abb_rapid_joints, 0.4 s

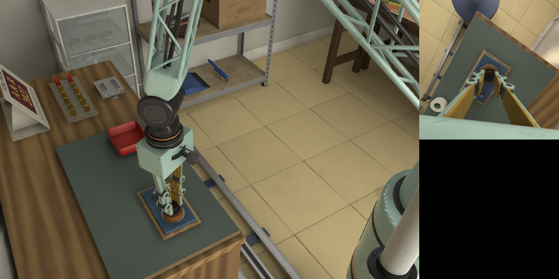R joints -47 43 124 -1 14 -157, 457 459 82, 0 0 -100, -42 91 0, 28. Torso joints 214. Camera -187 709 921, 65 -37 -67, -50 -87 0
MoveAbsJ [-47.1,42.9,123.7,-0.5,13.6,-157.4], vmax, fine, tool0;
g_MoveTo 28.3;
Set_torso [214.4];

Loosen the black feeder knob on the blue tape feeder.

MoveAbsJ [-47.1,42.8,123.7,-0.4,13.7,-157.2], vmax, fine, tool0;
g_MoveTo 39.2;
